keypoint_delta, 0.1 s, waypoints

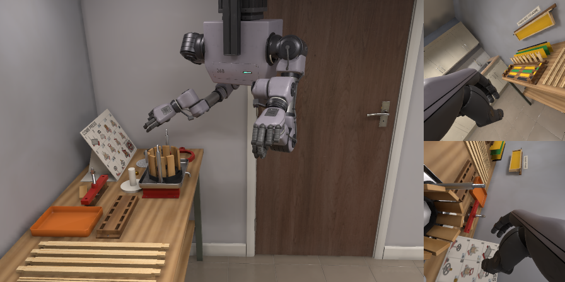R -293 527 1584, -65 63 43, -56 -2 -83, 58, tips 15 11 125, 24 83 126, 5 83 125, -11 40 66, -27 38 60. L 132 405 948, -9 95 -29, 47 29 83, 22, tips 15 -28 124, 22 -66 126, 5 -65 125, -11 -40 66, -27 -37 60. Base. Camera 815, -1 36 93, 100 3 0

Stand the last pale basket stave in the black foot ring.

R501501500497500495502500502t500500500i500500500m500499500r500501500l500500501 L501500500501501503496498496t500500500i500499500m500500500r500500500l500500500 B505493541
